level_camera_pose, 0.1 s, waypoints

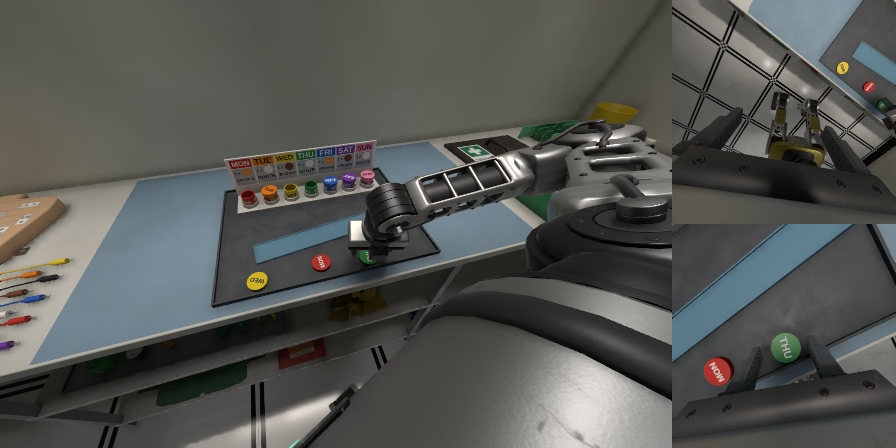R 79 420 322, -1 94 34, 100 1 0, 62. L -282 88 40, 0 100 0, 80 0 60, 110. Base. Head -37 46. Camera 461, 0 72 70, 100 0 0
R520605331499594534600501500062 L430522260500600500580500560110 B500500500 E500500

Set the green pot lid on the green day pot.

R520610330499594534600501501062
